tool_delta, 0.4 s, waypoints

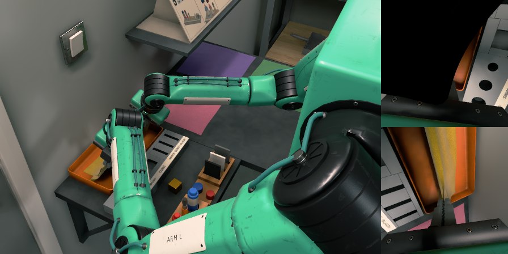R -128 869 926, -25 90 35, -82 -39 43, 3. L -216 867 753, -34 92 19, 81 39 -44, 2. Base. Camera 947, 1 69 72, 100 -2 0

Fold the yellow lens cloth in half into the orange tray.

R489509450497501501502 L501490448503499500498 B500500500
